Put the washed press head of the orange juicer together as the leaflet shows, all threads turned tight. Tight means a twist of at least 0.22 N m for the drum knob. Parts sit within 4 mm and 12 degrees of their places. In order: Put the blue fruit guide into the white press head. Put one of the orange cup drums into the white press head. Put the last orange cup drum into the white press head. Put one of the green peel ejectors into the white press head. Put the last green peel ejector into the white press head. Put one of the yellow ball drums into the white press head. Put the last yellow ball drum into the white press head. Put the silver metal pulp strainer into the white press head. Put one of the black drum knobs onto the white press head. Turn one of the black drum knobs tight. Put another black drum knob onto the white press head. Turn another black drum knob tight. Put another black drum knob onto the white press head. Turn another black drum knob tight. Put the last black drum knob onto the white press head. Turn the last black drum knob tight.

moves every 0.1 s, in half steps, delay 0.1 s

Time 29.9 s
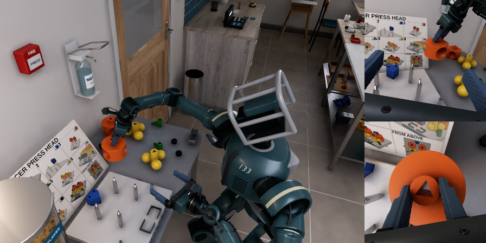C538 R431712477458590489474500597037e496690540 L492694409424508564565507576110e573705311

R513472413500442500500
R513476413500442500500e476486464
R513478413497440500500
R516482416497442500500
R515492426500448500500
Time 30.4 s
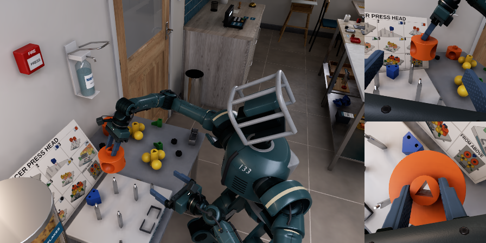C538 R435706453470590468427500569037e489688529 L492694409424508564565507576110e573705311

R512500437500456500500
R507508457500470500500
R505514477500482500500
R503510491
hold
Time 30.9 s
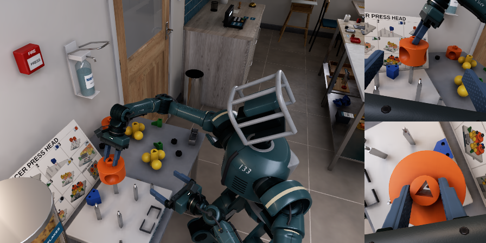C538 R437709443478590462413500548037e486689523 L492694409424508564565507576110e573705311

hold
hold
R503510503497500500500
R506522505
R506528505499498499500
R501526501
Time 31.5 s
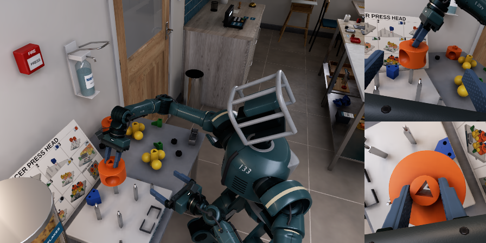C538 R438712444479589460413500548037e487691525 L492694409424508564565507576110e573705311

R501526499
R500524500
R501524501
R501526501
R501536501
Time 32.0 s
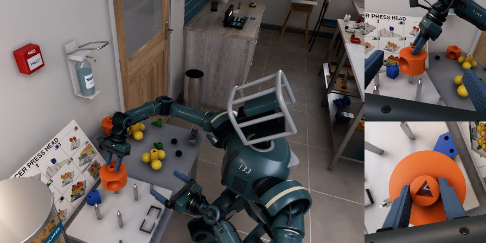C538 R438719444479589460412501548037e487695527 L492694409424508564565507576110e573705311

R501548499
R501556499
R501556499
R503550500
R503542500
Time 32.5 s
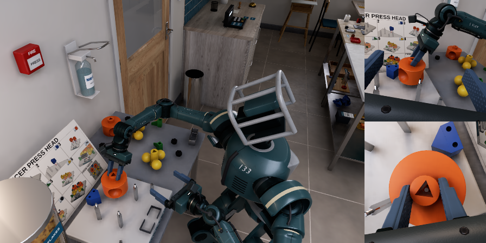C538 R437733443479589460412501548037e488700528 L492694409424508564565507576110e573705311

R503532500
R503524500
hold
R501506501
hold
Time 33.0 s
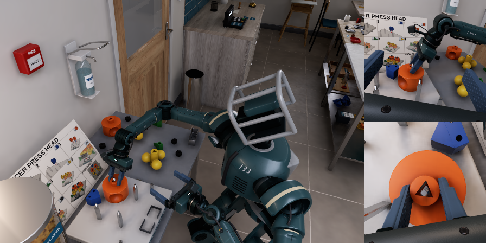C538 R437739443478589460412500548037e489702529 L492694409424508564565507576110e573705311

hold
R501508501501500499515
hold
R500506500
hold
R499494501
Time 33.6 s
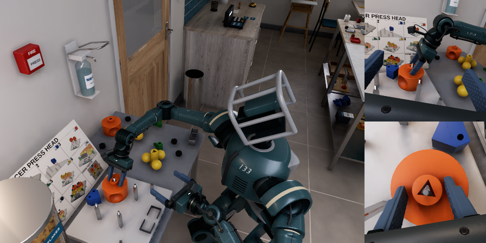C538 R438739443479589460412500548052e489702529 L492694409424508564565507576110e573705311

R497472500
R497454503
R496454510500504500500
R488466533500514500500
R479476563500526500500e521482539
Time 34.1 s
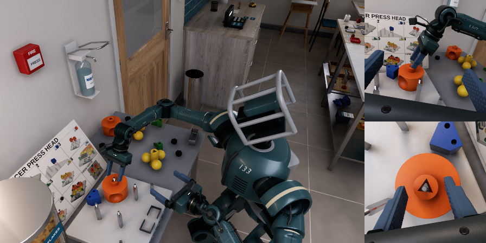C538 R437730446477589461415501552052e489699529 L492694409424508564565507576110e573705311

R476488590500536500503
R472494603500540500500
R470500609501544501500
R470504609501544501500
R472506608501544501500
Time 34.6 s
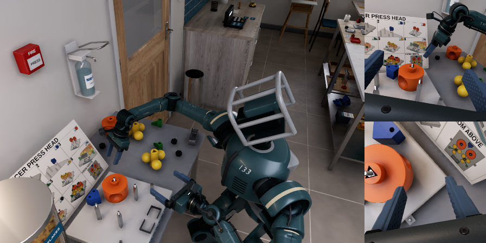C538 R429729473464589472439501580055e498697543 L492694409424508564565507576110e573705311

R471508610501544499500
R471508610501544499500
R471508610503544500503
R471508610501544501500e523492522
R474508610501544501500
